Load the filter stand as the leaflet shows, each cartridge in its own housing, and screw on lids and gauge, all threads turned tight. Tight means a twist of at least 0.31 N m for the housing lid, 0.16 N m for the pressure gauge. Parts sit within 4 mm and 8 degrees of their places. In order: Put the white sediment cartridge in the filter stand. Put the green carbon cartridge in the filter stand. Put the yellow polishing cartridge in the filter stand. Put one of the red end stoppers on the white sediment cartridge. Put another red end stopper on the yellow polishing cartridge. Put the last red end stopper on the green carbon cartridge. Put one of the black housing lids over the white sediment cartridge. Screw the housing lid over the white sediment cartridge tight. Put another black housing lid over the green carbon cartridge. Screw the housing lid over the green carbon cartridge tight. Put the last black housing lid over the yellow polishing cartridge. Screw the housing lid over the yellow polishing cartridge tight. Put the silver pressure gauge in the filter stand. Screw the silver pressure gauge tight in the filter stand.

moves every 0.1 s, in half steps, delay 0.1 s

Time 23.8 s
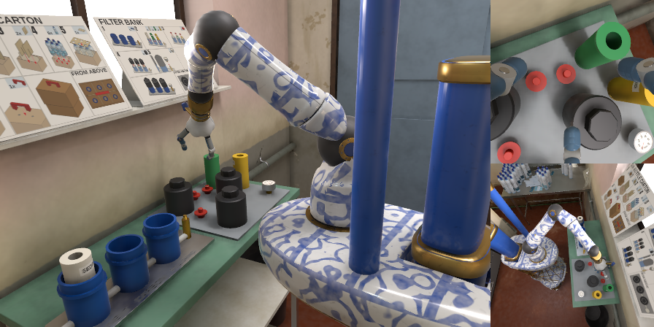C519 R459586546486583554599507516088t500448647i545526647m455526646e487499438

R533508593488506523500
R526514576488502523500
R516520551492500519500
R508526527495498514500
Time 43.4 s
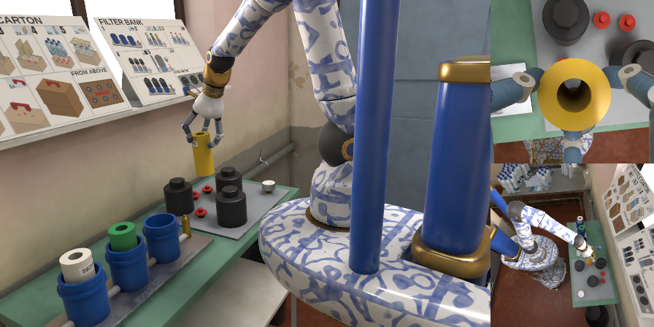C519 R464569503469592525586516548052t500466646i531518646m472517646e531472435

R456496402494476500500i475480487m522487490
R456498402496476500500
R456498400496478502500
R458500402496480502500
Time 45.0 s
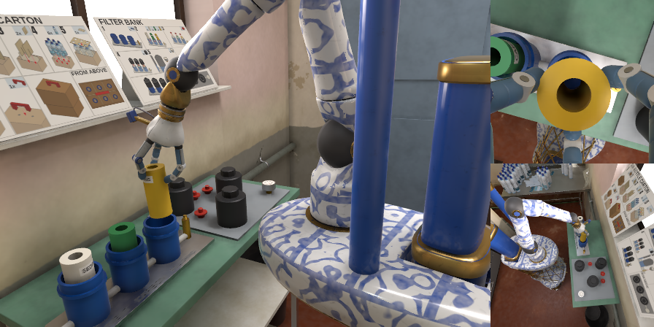C519 R442575454463593509564519574052t500466646i531517646m472517646e530472428

R498532496501500510500e487504491
R500542498
R500550500
R502556502502500500500
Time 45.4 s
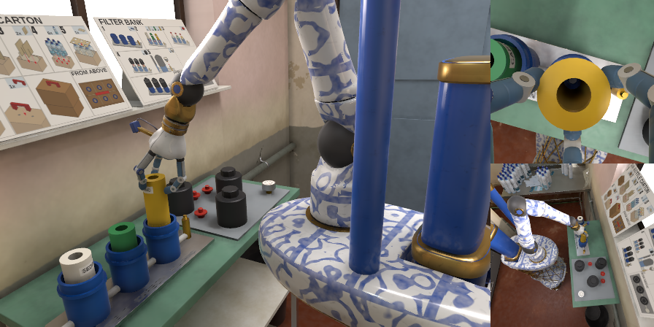C519 R442583453459591509563521574052t500466646i531517646m472516646e527473426

R502556500
R502552500m520487491
R502546500
R502538500
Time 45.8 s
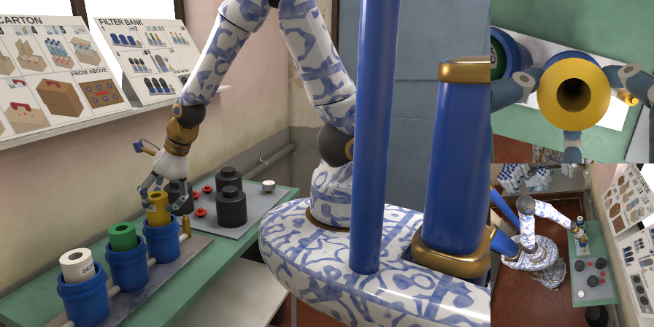C519 R442595453459591510564520575052t500466646i531517646m472516646e518476428

R500528500
R500520500
R500512500t501521492m519488492
hold
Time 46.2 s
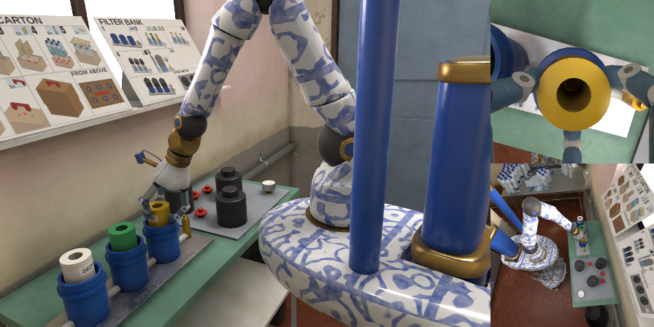C519 R442601453459591510563520575052t500466646i531517646m472516646e513478432

hold
Rt501517495i480485491m514491495
Rt500506499i493494498m505497499
Rt500499500i501500500m499500500
R500502500t500499500i501500500m499500500
Rt500499500i501500500m498501500
Rt500498500i501501500
Rt500495500i504503500m493504501
Rt500490500i507505500m487507501
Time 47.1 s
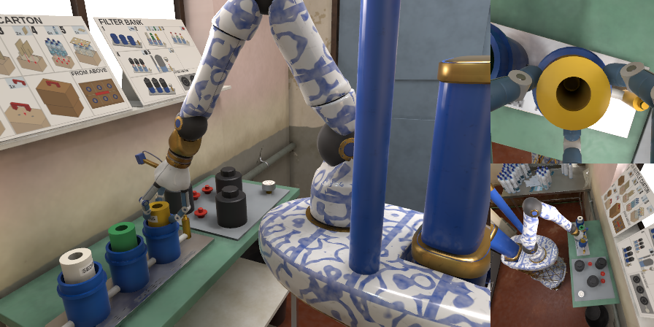C519 R442602453459591510563521575057t500462646i534518647m471517645e513478432

Rt500493500i506504500m485509501
Ri503502500m484510501
R502502498m483511501
Rm481511501
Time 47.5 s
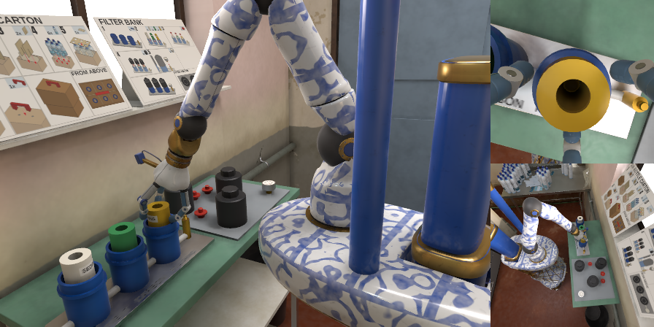C519 R442601453459590510563521575069t500454646i540522647m469518645e513478432

R502500498m480512501
R502488498m479512501
R502470498m480512501
R502452500m484509501
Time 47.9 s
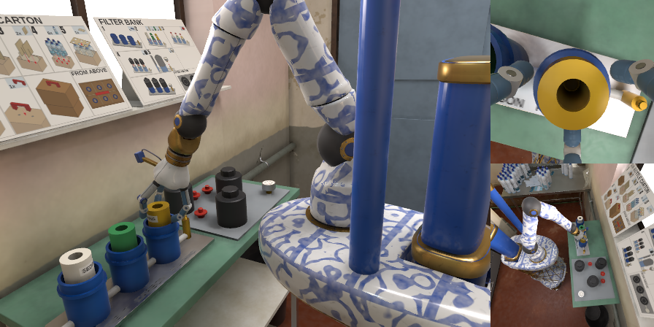C519 R442600453459591510563521575076t500454646i540522647m460523645e514478431

R500444500m504498501
R500464500m512493501
Rm512493500
Rm507496500
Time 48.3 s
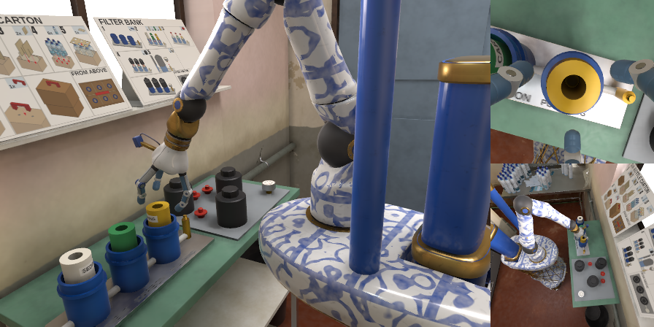C519 R442591453459590510563521575082t500454646i540522647m453528647e521475426

hold
R500498502t500503500i497499500m502499500
R503492512498502502500t500508500i492496500m506496500
R508490527498504502500t500512500i489494500m510494500
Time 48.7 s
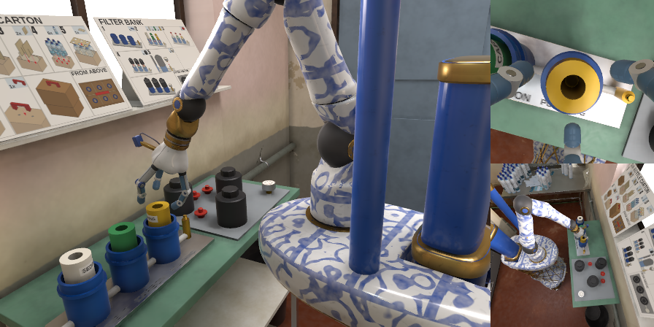C519 R442591453459591510563521575076t500454646i540522647m459524647e521475426

R516500547500510504500t500512500i489494500m511494500
R521512564500516504500t500512500i489494500m511494500
R524522580501522508500t500512500i489494500m511493500
R527528586503528510500t500510500i490495500m511493500
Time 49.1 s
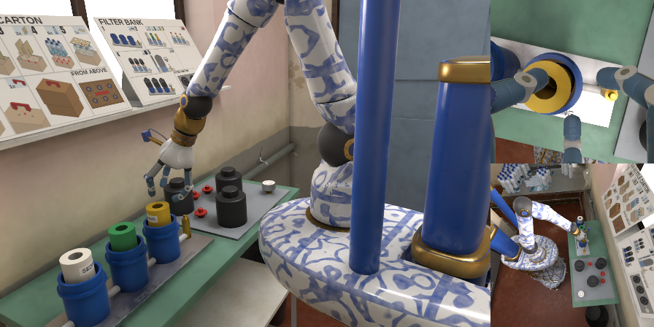C519 R445590462457590512568523570048t500469647i527516647m471517647e522475431

R530530583503530510500t500505500i495497500m505497500
R526528576501528508500t500501500i499499499m503499499
R524526576498528504500t500504498i494496497m506497497
R522528578492530499500t500501499i498499499m502499499
